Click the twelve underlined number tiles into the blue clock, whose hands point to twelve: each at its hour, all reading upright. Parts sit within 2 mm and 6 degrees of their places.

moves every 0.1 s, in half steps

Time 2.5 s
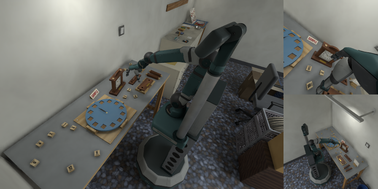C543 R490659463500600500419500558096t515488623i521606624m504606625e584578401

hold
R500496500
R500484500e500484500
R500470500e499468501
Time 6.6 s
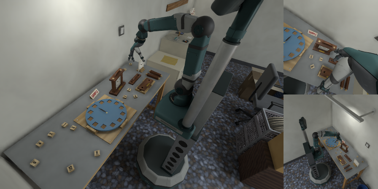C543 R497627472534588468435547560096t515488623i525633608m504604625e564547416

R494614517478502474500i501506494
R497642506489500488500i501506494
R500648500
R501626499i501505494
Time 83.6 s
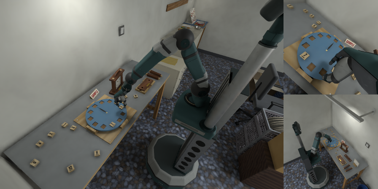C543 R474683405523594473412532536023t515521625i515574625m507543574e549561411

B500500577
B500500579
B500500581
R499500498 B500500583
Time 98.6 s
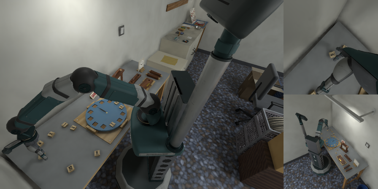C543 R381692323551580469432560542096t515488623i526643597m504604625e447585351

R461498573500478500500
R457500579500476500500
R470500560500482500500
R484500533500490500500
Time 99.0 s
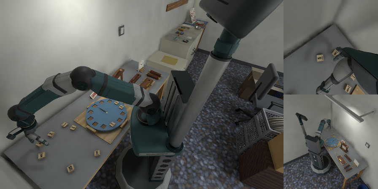C543 R373691339556580477426560530096t515488623i526643597m504604625e443589358

R493500515
hold
R500500500
hold
hold
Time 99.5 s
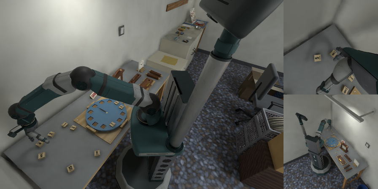C543 R373691340556580478426560529096t515488623i526643597m504604625e443589359

hold
R498500498500504500500
R498500494500512500500
R493500486500530500500
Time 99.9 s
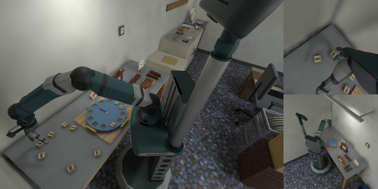C543 R372691339554580474428560535096t515488623i526643597m504604625e443589359

R487500479500548500500
R482500477500556500500
R483506479500556500500
R487520487500540500500
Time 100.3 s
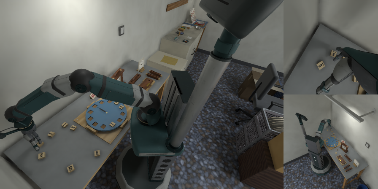C543 R368692334540580455447560560096t515488623i526643597m504604625e442591357

R491534493500522500500
R496538496500510500500
R500534500500502502500
R504518504500490502500
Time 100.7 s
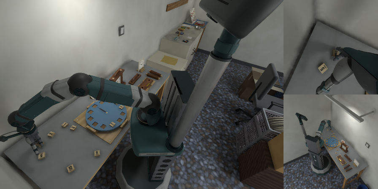C543 R367700333537580453451560563096t515488623i526643597m504604625e440595356

R509506507500478500500
R513502515500458500500
R520500525500440500500
R520498533500428500500
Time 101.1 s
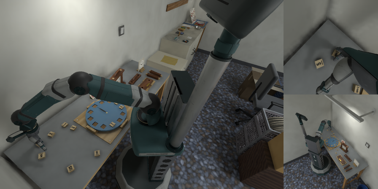C543 R371700338552580469431560541096t515488623i526643597m504604625e440595358

R517498537500422500500
R511500537500420500500
R505500540500420500500
R499500540500420500500
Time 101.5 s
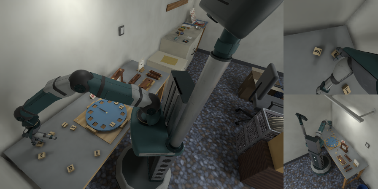C543 R373700348560580504420560494096t515488623i526643597m504604625e440594360

R493500541500420500500
R487500537500418500500
R482500535500418500500
R474500534500418500500
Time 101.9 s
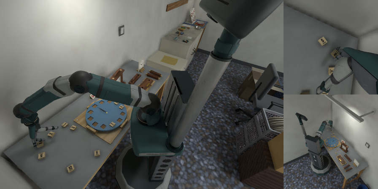C543 R369700357546580538438560449096t515488623i526643597m504603625e438597362

R470500530500418498500
R465502522500416498500
R463502517500416500500m500501501
R461500511500416500500
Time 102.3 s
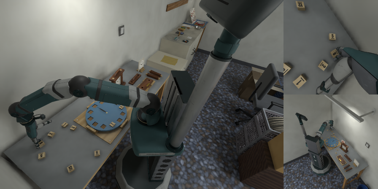C543 R360700363514580559481560422096t515488623i526643597m504604625e436604363

R458500507500414500500
R458500499500412500500m500499500
R457500491500412500500
R459500483500412500500
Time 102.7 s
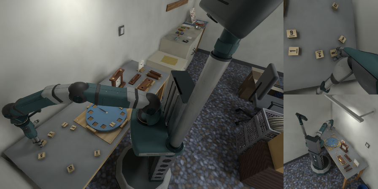C543 R350700362475580555534560427096t515488623i526643597m504604626e433612362

R462500477500412502500
R468500472500412502500
R472498468500412500500
R478500465500420500500
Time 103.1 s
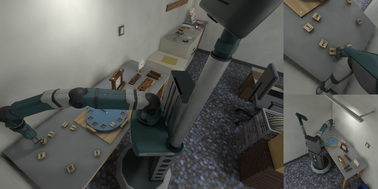C543 R341700354447580527571560464096t515488623i526643597m504604626e432618359

R486500467500432500500
R493500478500454500500
R497500488500476502500
R500500496500490502500
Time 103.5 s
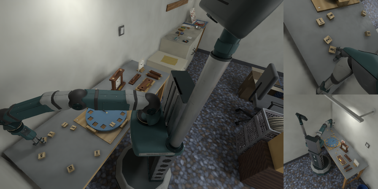C543 R340700350441580510579560486096t515488623i526643597m504604626e433619358

hold
hold
hold
R500490500
R500480500
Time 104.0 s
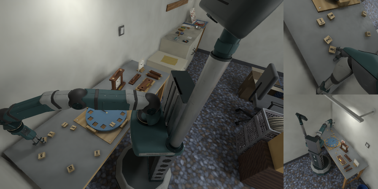C543 R340699350440580510579560487096t515488623i526643597m504604626e433618358

R502472498
R505470492500498500500
R520480469500496500500
R534492446500494500500
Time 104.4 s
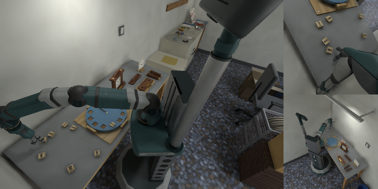C543 R342694346440580509579561488096t515488623i526643597m504604626e434611356

R545498431500490498500
R547500429500490498500
R534500448500492500500
R520500471
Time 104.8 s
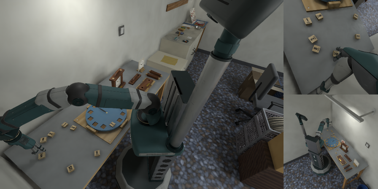C543 R351694332440580505579561493096t515488623i526643597m504604626e439602349

R509500489
hold
R500500500
hold
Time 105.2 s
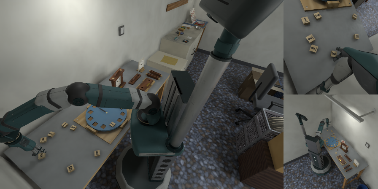C543 R352694331440580505579560494096t515488623i526643597m504604626e439601349

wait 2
R500502500
R498506500
R498518500
R500528502
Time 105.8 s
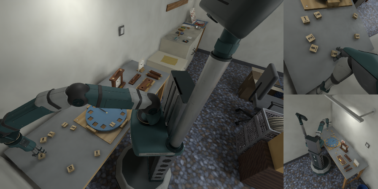C543 R351696331440580505579560494096t515488623i526643597m504604626e439603349

R500528502
R500518502500504500500
R501508510500520500500
R505502520500540500500
